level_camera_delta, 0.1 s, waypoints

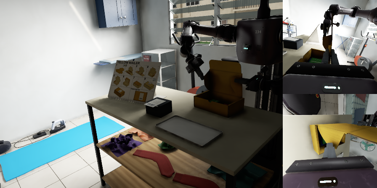R 354 366 1300, 41 77 -49, 49 -64 -59, 0. L 514 360 1169, -63 -1 77, 77 -12 63, 7. Base. Camera 1337, -3 32 95, 100 9 0

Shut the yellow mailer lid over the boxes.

R508501490500500500500 L499501500499499500496 B500500500
